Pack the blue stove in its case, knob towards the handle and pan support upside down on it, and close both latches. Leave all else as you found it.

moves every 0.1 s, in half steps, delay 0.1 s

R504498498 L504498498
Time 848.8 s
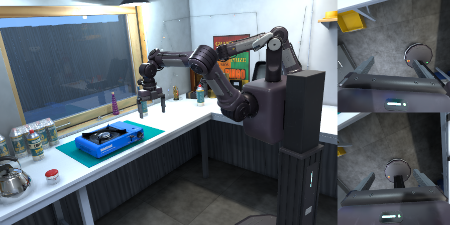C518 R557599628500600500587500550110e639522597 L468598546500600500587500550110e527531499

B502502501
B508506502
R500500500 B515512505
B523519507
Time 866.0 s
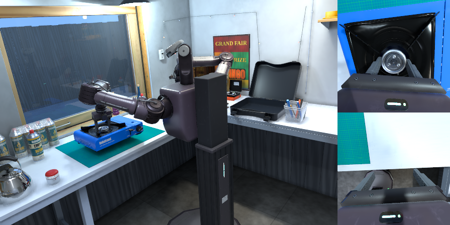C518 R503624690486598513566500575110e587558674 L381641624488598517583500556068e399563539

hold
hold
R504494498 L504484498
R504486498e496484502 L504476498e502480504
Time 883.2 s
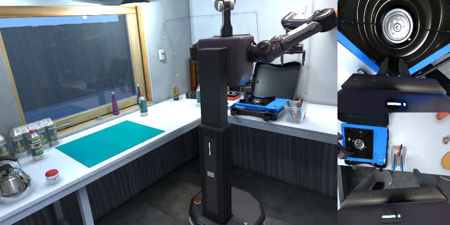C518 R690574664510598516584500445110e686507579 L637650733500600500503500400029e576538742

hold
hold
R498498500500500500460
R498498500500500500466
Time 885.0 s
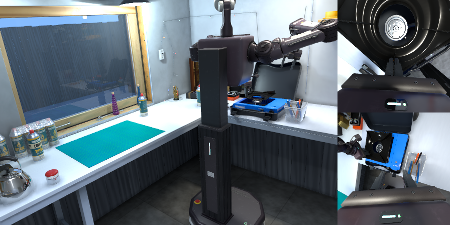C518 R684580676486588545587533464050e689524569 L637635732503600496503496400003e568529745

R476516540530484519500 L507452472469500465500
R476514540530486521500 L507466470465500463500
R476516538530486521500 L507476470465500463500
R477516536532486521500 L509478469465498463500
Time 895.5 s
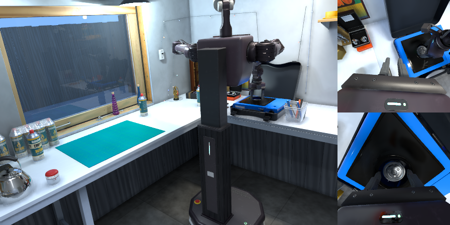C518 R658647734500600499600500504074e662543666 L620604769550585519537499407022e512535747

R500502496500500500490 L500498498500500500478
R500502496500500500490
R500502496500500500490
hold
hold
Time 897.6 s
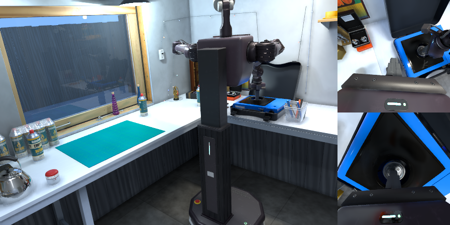C518 R658645734500600499600500504000e663541666 L620604769550585519537499407000e512535746

R507426489502502500500
R522426476506504499500
R542434460514508499500e568452440
R557444443518512498500e582456415
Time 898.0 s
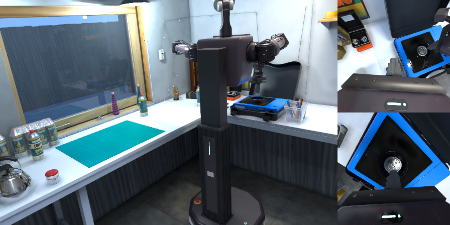C518 R662630731501600503600499502000e674531657 L620604769550585519537499407000e512535747

R566454434522514498500e581470401
R569462430522514498500e572478392
R571462430522514498500
R570460432522514496500
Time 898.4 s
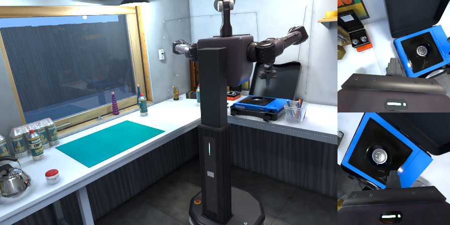C518 R676621717504598519600498491000e690525632 L621604768550585519537499407000e512535746

R570462432524514496500
R571462430522514496500e527500376
R573462430522514496500e515506377
R572462432522514498500e505514378
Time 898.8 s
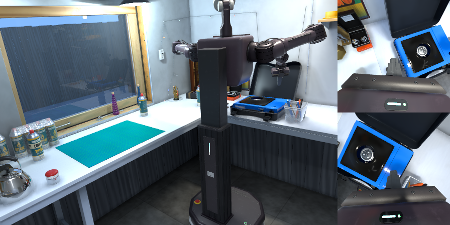C518 R692612702510593536598497480000e697525603 L620604769550585519537499407000e512535746

R568464434522512498500e495520383
R557468443518510498500
R544476456514510497500
R526484474508506499500
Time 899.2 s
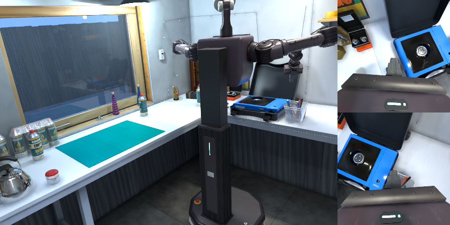C518 R706605689515586548596500471000e694530580 L620604768550585519537499407000e512535747

hold
R500498498
hold
hold
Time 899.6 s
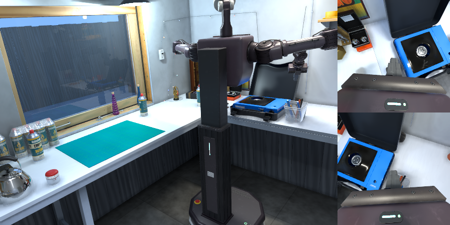C518 R708604687516585550595500470000e694530578 L620604769550585519537499407000e512535747

R498498498
hold
L498496498
hold
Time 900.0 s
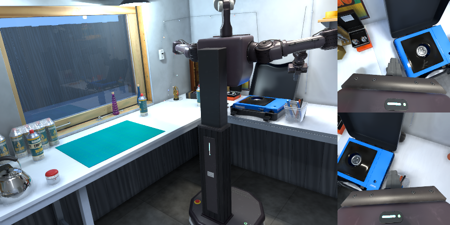C518 R708604687516585550595500470000e694530579 L620604768550585519537499407000e512535747

hold
hold
R514496519508502499500 L517496516501498494500
R534494541514504499500 L539494536501496488500
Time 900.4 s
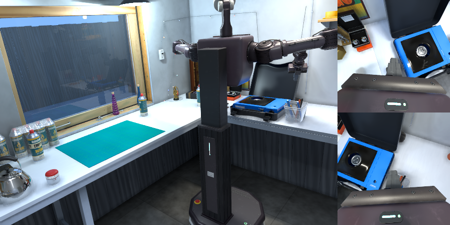C518 R709603689517584552595500469000e694530579 L622603770551584520537499407000e513535747

R551494563520504500500 L559494556502496482500
R561492578524504500500e512500547 L572494567502498478500
R565490582526504500500e511498553 L578492571502496474500
R565488584526504498500 L578488573503496472500e551510513
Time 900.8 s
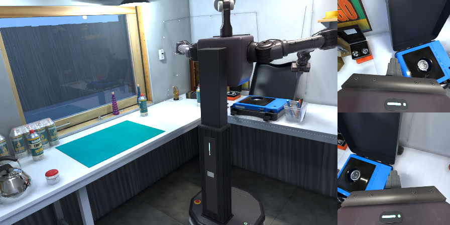C518 R722602705518574564594506467000e696531588 L637603784563575522540494408000e521537750

R565488582526504498500 L576486571503496472500
R565486582528504499500 L578484571505496472500
R567486582528506501500 L578488571504496474500
R569488583528506501500e503530581 L578488573502494474500
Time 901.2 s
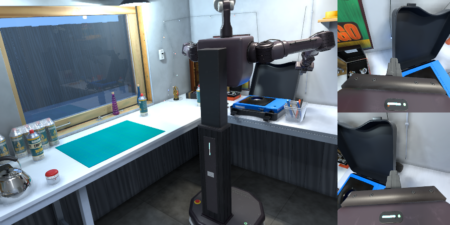C518 R737600723521561577593513465000e698536601 L655600800575561525540487409000e534542752

R567486582528504499500 L578488573503494472500
R563486580526504498500 L576488569502496474500
R550494573520504500500 L569494556502496478500
R534500565516504499500 L562498542503498484500
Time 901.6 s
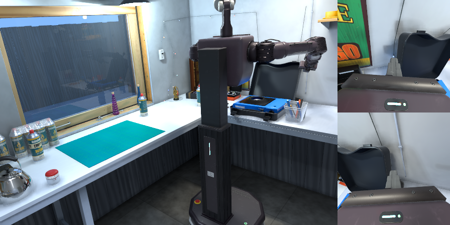C518 R751599741523546586592519466000e697543618 L672599815584546528540481411000e552549750

R513504551 L551504517503498490500
R497508538 L538506497500498496500
R484502525 L526502484
R479496514 L516496479
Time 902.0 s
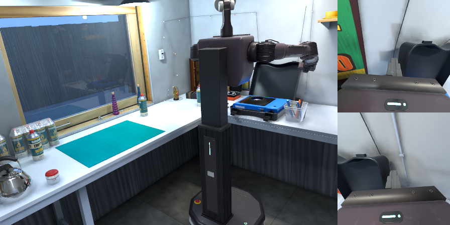C518 R753601751524543587592520465000e694548628 L681601817586543529540480411000e564553747

R476488500500500502500 L500490478500500502500
R467480489498498504500e505480490 L489482469498502502500e485482509
R454470476495496506500e511468471 L476472456494502503500
R443464463495496508500e514462455 L463466442491504505500
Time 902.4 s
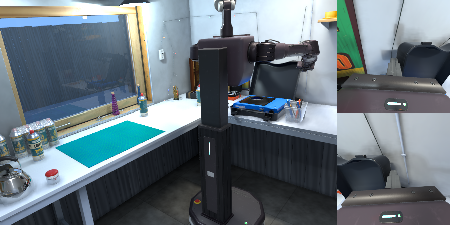C518 R750598747525545586591520463000e696543622 L678598814584545530542480412000e557548749

R428460449493496509500 L450462427489504507500
R419462438491496511500 L441464418487504509500
R416468434489496511500 L438470414487504509500
R414478432489494511500 L438480412487504509500
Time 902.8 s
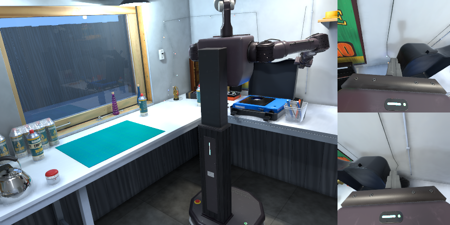C518 R737590733523552582589523461000e698535605 L665590799581552527544476413000e539542752

R414486432489494513500e498482438 L436490412487504511500e438480496
R414496432491496513500e495486441 L436498412487506511500e441480491
R412504432491496513500e493496445 L434506412487506509500
R412514430489496513500e491500447 L434514412487504511500
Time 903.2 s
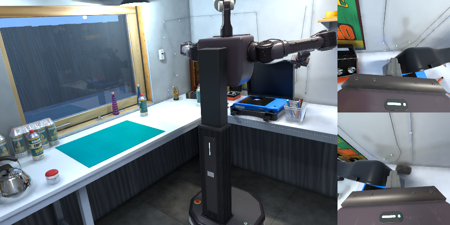C518 R721589717518560578587527459000e697533589 L650589783577560522546473415000e523539750

R414522432487496511500 L436524412487502513500
R416530434485500509500 L437532416489498513500
R417540436483502509500 L439542418491498515500
R419546438483502509500 L441550420491498515500
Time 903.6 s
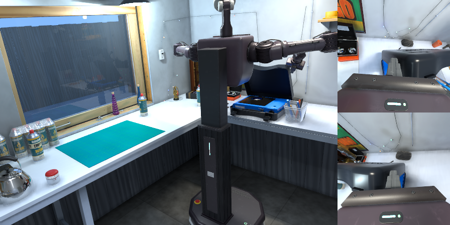C518 R706595701518569570584526453000e694535577 L635595767570569521551473419000e511540746

R423554441485500509500 L443558423491498515500
R425562445483500511500 L446564427490498517500
R430570449479502514500e503500508 L450572431488500519500e500504500
R434576454474502518500e510494525 L456578436484500521500e514502505
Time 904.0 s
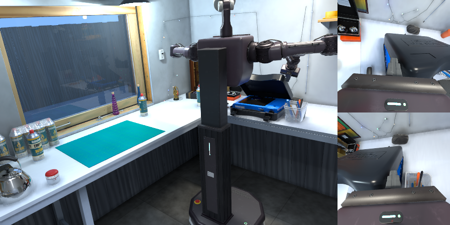C518 R693608687517579560581524446000e693537573 L622608754559578520558476422000e507541744

R439580460472500520500 L459584442482498522500
R443582465470500519500 L465586447482498522500
R452580472470502515500 L472584453484500523500
R458572478471504509500 L479576462486500519500
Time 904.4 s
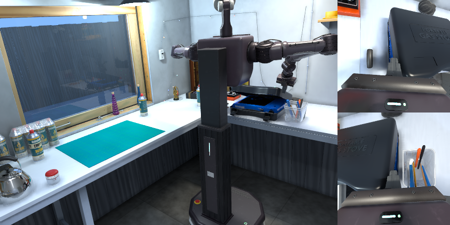C518 R685626678510591539576519438000e696537582 L613626744544589513565479427000e511544746

R465562485473502508500e515500578 L485566468487500515500
R469554491477502508500e511500577 L488558473487502513500
R474544496479502508500 L494548477489502511500
R478536498481500508500 L496540480489502507500
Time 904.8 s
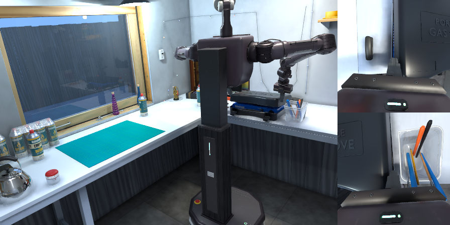C518 R681639674508598520573508432000e698537598 L610639741534594508568481429000e518547748

R480526500485500509500 L498530482492502503500
R482520502489500507500 L499524484492502503500
R484514503495498508500 L501516486
R484510505497498508500 L501512486494502501500
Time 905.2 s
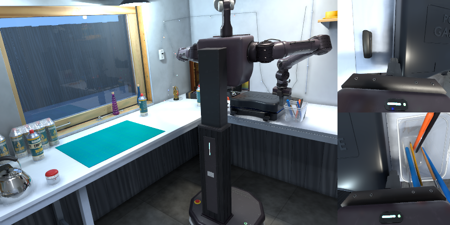C518 R680645673505599510573503432000e699539605 L609645740530595504569481430000e520549749

R486506505499498508500 L501508486
R486504505499498508500 L503506486e516498503
R488502505 L503506488494502499500
R488504505499500506500 L501508488
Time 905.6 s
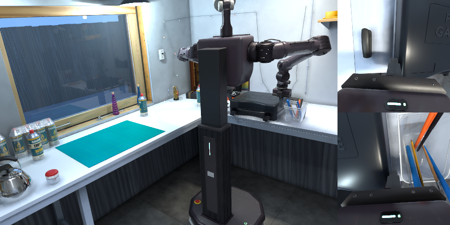C518 R680646673503600508573504432000e698540606 L609646740529596503569481430000e521549749

R488506505 L501510488
R488508503499498506500
R494508497 L492510495
R499504492 L484510501
